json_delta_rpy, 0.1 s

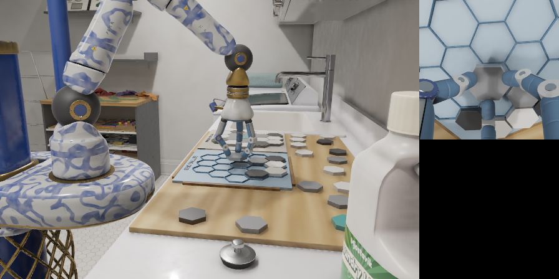R 442 154 63, 0 0 -100, 90 44 0, 36, tips 0 -25 146, 23 13 146, -24 13 146. Base. Camera 526 -784 328, -16 96 -24, 99 17 0

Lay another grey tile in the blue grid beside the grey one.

{"arm": {"position": {"x": 3.5, "y": 16.3, "z": -0.5}, "rotation": {"roll": 0.0, "pitch": 0.2, "yaw": 1.2}, "grip": 0.15}}
